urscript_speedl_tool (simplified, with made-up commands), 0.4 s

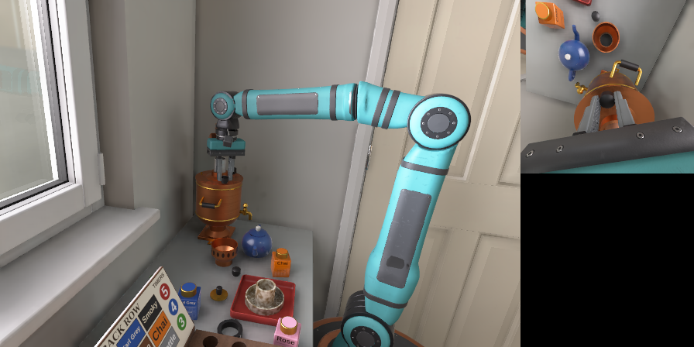R -89 315 937, 0 100 -1, -93 0 -37, 25. Camera 558, 2 30 95, 100 -8 0

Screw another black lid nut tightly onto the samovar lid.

speedl(in_tool([-0.001, 0.001, 0.003, 0.01, -0.01, 2.09]), a=5)
rq_move(255)
